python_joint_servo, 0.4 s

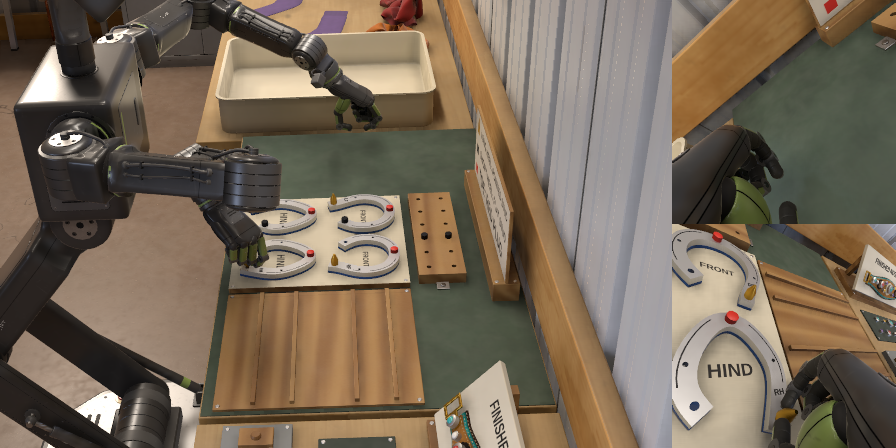R joints 92 19 -116 139 60 -107 163, 304 -117 20, 0 0 -100, 76 -64 0, 3, tips 18 34 106, 19 58 108, 7 45 62, -10 43 55, -22 43 50. L joints 98 69 -113 97 68 -42 39, 537 380 43, 0 -2 -100, -100 1 0, 13, tips 17 -27 106, 17 -67 108, 6 -43 74, -10 -40 66, -21 -39 59. Torso joints 384. Base. Camera 483 -1626 1076, 0 84 -54, 100 -2 -4
right.servo_j([1.611, 0.333, -2.032, 2.431, 1.053, -1.872, 2.846])
right.gripper.move(0.003)
right.move_thumb(0.018, 0.034, 0.106)
right.move_index(0.019, 0.058, 0.108)
right.move_middle(0.007, 0.045, 0.062)
right.move_ring(-0.010, 0.043, 0.055)
right.move_little(-0.022, 0.043, 0.050)
left.servo_j([1.711, 1.200, -1.978, 1.686, 1.195, -0.732, 0.689])
left.gripper.move(0.013)
left.move_thumb(0.017, -0.027, 0.106)
left.move_index(0.017, -0.067, 0.108)
left.move_middle(0.006, -0.043, 0.074)
left.move_ring(-0.010, -0.040, 0.066)
left.move_little(-0.021, -0.039, 0.059)
torso.move(0.384)
base.move(0.000, 0.000, 0.000)

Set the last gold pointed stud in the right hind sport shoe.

right.servo_j([1.607, 0.330, -2.046, 2.424, 1.041, -1.863, 2.849])
right.gripper.move(0.000)
right.move_thumb(0.019, 0.041, 0.103)
right.move_index(0.021, 0.049, 0.103)
right.move_middle(0.007, 0.045, 0.063)
right.move_ring(-0.010, 0.043, 0.056)
right.move_little(-0.022, 0.042, 0.051)
left.servo_j([1.709, 1.198, -1.978, 1.684, 1.195, -0.731, 0.689])
left.move_ring(-0.010, -0.040, 0.065)
